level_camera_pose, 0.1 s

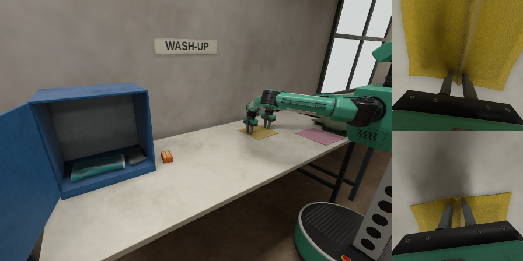R 604 591 1490, -1 100 -1, 55 0 -84, 23. L 425 591 1379, -1 100 0, 55 1 -84, 23. Base. Camera 607, 0 38 92, 100 0 0
R651648623499600499555500416023 L606648595499600500555501416023 B500500500

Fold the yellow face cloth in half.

R651648623499600499555500416017 L606648594499600500554501416017
